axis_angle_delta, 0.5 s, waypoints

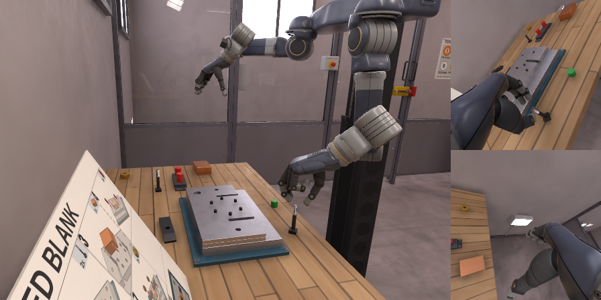R 462 -167 1119, 3 3 -100, 78 -62 1, 96, tips 15 -12 123, 21 106 124, 4 106 125, -13 107 122, -28 104 102. L 353 376 916, 11 -8 -99, -82 56 -14, 25, tips 15 -27 125, 24 -67 125, 6 -67 125, -10 -40 66, -22 -39 60. Base. Camera 692 967 1212, -24 -93 -27, -97 24 3

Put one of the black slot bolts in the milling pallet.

right position: 0.0 0.0 0.0
left position: 0.4 0.0 -5.8; rotation: 0.01 -0.05 -1.00 4.7; thumb: 0.0 0.0 0.0; index: 0.0 0.0 0.0; middle: 0.0 0.1 0.0; ring: 0.0 0.0 0.0; little: 0.0 0.0 0.0
base: 0.0 0.0 0.0
